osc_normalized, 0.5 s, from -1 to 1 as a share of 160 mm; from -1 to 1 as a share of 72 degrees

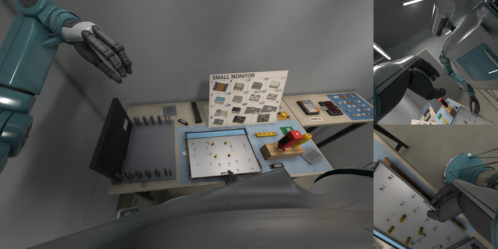R 199 -264 54, 89 -16 -43, -42 8 -90, 20, tips 15 29 124, 21 65 125, 4 64 125. L 400 59 534, -46 -46 -76, 54 54 -65, 34, tips 15 -22 124, 21 -72 125, 4 -71 125. Base. Head -16 54. Camera 94 -19 714, 56 -16 -81, -27 -96 0

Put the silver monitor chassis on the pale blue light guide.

[0.167, -0.027, 0.012, 0.000, 0.000, 0.000, 0.59, 0.000, 0.000, 0.000, 0.000, 0.000, 0.000, 0.000, 0.000, 0.000, 0.000, 0.000, 0.000, 0.000, 0.000, 0.000, 0.28, 0.000, 0.000, 0.000, 0.000, 0.000, 0.000, 0.000, 0.000, 0.000, 0.000, 0.000, 0.000, 0.000, 0.000]
